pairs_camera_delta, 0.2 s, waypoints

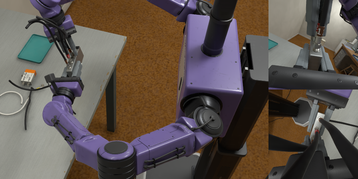R -217 -127 1242, 28 74 61, -92 39 -5, 16. L -209 -82 1263, 15 -77 62, 97 -2 -26, 24. Camera 2049, 4 -63 -78

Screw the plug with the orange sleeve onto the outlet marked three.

R: position x=+0 y=+1 z=+0 rotation rx=+4.1 ry=+10.8 rz=+13.9 grip=-15 | L: position x=-1 y=+0 z=+0 rotation rx=-0.1 ry=+0.4 rz=-0.3 grip=-24
